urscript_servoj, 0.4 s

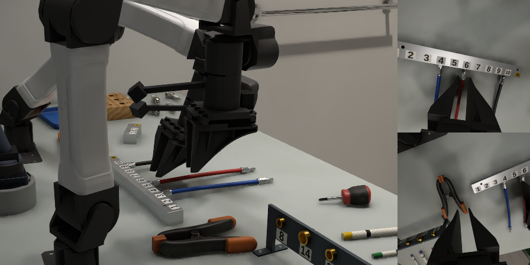R joints 19 -1 106 76 90 23, 267 -210 920, -2 0 -100, 8 100 0, 21. L joints 48 48 59 88 81 55, 269 -27 845, -28 9 -95, -12 98 12, 22. Camera -97 -1124 1278, 36 88 -30, 93 -37 2
servoj([0.3276, -0.0128, 1.8473, 1.3231, 1.5641, 0.4065]) # right
rq_move(184) # right
servoj([0.8400, 0.8382, 1.0305, 1.5325, 1.4151, 0.9616]) # left
rq_move(180) # left

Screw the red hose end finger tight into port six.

servoj([0.8377, 0.8382, 1.0305, 1.5303, 1.4151, 0.9601]) # left
rq_move(153) # left
